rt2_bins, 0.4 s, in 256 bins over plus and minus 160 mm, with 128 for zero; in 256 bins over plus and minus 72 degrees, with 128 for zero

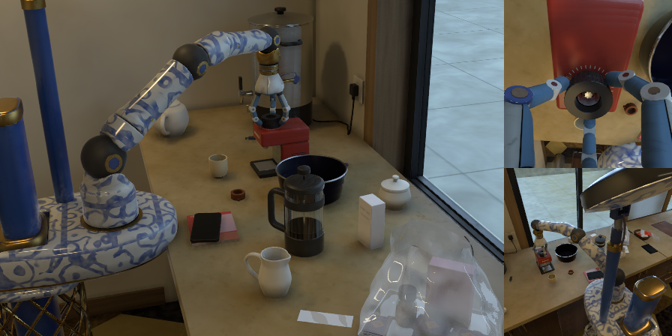R 576 325 171, 1 0 -100, -40 -92 -1, 58, tips 0 -36 146, 36 12 146, -31 21 147. Base. Camera 75 -1604 877, 20 89 -40, 97 -23 -4

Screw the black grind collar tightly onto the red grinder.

0 128 128 133 128 128 128 103 128 116 128 136 137 129 120 131 128 128 128 128
